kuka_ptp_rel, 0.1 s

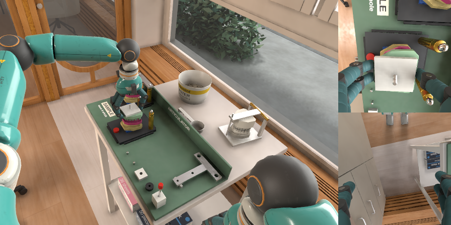R joints 123 51 -72 100 112 -97 -12, 436 -55 1081, 0 0 -100, 0 100 0, 126, tips 0 -75 146, 12 74 147, -12 74 147. L joints 87 106 -73 93 -74 84 16, 427 528 966, 0 0 -100, 99 14 0, 63, tips 0 41 145, 12 -39 146, -12 -39 147. Torso joints 437. Camera 238 -143 1553, 35 68 -65, 91 -40 7

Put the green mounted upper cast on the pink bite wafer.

L: PTP_REL {A1 -0.10, A2 -0.02, A3 -0.05, A4 0.04, A5 -0.02, A6 -0.15, A7 0.02}
L: GRIP(48.0)
